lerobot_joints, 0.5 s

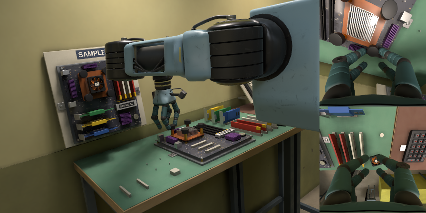R joints 99 82 -96 124 -87 92 -49, 385 -326 126, 0 0 -100, 0 -100 0, 16, tips 19 -16 131, 19 16 131, -19 16 131, -19 -17 131. L joints 91 20 -97 77 -87 83 165, 531 70 73, 0 0 -100, -33 94 0, 26, tips 19 20 131, 19 -22 131, -19 -21 131, -19 22 131. Torso joints 690. Base. Camera -227 592 350, 82 -54 -22, -57 -82 -11
{"right_j1.pos": 99.3, "right_j2.pos": 82.3, "right_j3.pos": -95.9, "right_j4.pos": 123.5, "right_j5.pos": -87.3, "right_j6.pos": 91.9, "right_j7.pos": -48.9, "right_grip.pos": 14, "right_thumb_x.pos": 18.6, "right_thumb_y.pos": -16.0, "right_thumb_z.pos": 131.0, "right_index_x.pos": 18.6, "right_index_y.pos": 16.3, "right_index_z.pos": 130.9, "right_middle_x.pos": -18.6, "right_middle_y.pos": 16.3, "right_middle_z.pos": 130.8, "right_ring_x.pos": -18.6, "right_ring_y.pos": -16.5, "right_ring_z.pos": 130.7, "left_j1.pos": 91.0, "left_j2.pos": 20.4, "left_j3.pos": -97.4, "left_j4.pos": 76.6, "left_j5.pos": -87.5, "left_j6.pos": 83.3, "left_j7.pos": 165.5, "left_grip.pos": 23, "left_thumb_x.pos": 18.9, "left_thumb_y.pos": 20.3, "left_thumb_z.pos": 131.1, "left_index_x.pos": 18.6, "left_index_y.pos": -21.8, "left_index_z.pos": 130.9, "left_middle_x.pos": -18.6, "left_middle_y.pos": -21.0, "left_middle_z.pos": 131.0, "left_ring_x.pos": -18.6, "left_ring_y.pos": 22.0, "left_ring_z.pos": 130.6, "t1.pos": 689.6, "forward.pos": 0.0, "left.pos": 0.0, "turn_left.pos": 0.0}

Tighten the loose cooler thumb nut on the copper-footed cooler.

{"right_j1.pos": 99.3, "right_j2.pos": 82.3, "right_j3.pos": -95.9, "right_j4.pos": 123.5, "right_j5.pos": -87.3, "right_j6.pos": 91.9, "right_j7.pos": -48.9, "right_grip.pos": 14, "right_thumb_x.pos": 18.4, "right_thumb_y.pos": -16.3, "right_thumb_z.pos": 130.9, "right_index_x.pos": 18.6, "right_index_y.pos": 17.0, "right_index_z.pos": 131.1, "right_middle_x.pos": -18.6, "right_middle_y.pos": 16.0, "right_middle_z.pos": 130.8, "right_ring_x.pos": -18.6, "right_ring_y.pos": -16.0, "right_ring_z.pos": 130.5, "left_j1.pos": 90.6, "left_j2.pos": 18.5, "left_j3.pos": -96.9, "left_j4.pos": 75.2, "left_j5.pos": -87.8, "left_j6.pos": 83.8, "left_j7.pos": 136.4, "left_grip.pos": 21, "left_thumb_x.pos": 17.9, "left_thumb_y.pos": 19.3, "left_thumb_z.pos": 131.1, "left_index_x.pos": 18.6, "left_index_y.pos": -20.2, "left_index_z.pos": 131.9, "left_middle_x.pos": -18.6, "left_middle_y.pos": -14.9, "left_middle_z.pos": 131.0, "left_ring_x.pos": -18.6, "left_ring_y.pos": 14.8, "left_ring_z.pos": 131.5, "t1.pos": 689.5, "forward.pos": 0.0, "left.pos": 0.1, "turn_left.pos": 0.0}
